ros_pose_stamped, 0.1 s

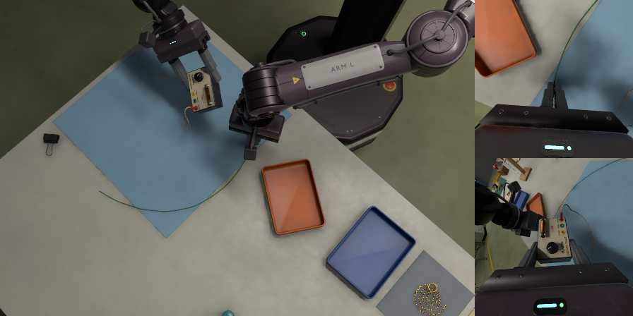R 540 -165 135, 23 72 -66, 50 -67 -55, 60. L 551 -15 28, 2 1 -100, 33 -95 0, 3. Camera 882 152 1060, -25 -16 -95, -57 82 1
right_pose: {position: {x: 0.5404, y: -0.1647, z: 0.1346}, orientation: {x: -0.888, y: -0.199, z: -0.212, w: 0.356}}
right_gripper: {position: 0.0596}
left_pose: {position: {x: 0.5513, y: -0.0152, z: 0.0279}, orientation: {x: -0.986, y: -0.166, z: -0.009, w: 0.001}}
left_gripper: {position: 0.0031}

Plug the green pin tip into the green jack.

right_pose: {position: {x: 0.5399, y: -0.1609, z: 0.1357}, orientation: {x: -0.888, y: -0.199, z: -0.212, w: 0.356}}
right_gripper: {position: 0.0496}
left_pose: {position: {x: 0.5521, y: -0.0134, z: 0.0640}, orientation: {x: -0.987, y: -0.157, z: -0.015, w: -0.004}}
left_gripper: {position: 0.0004}
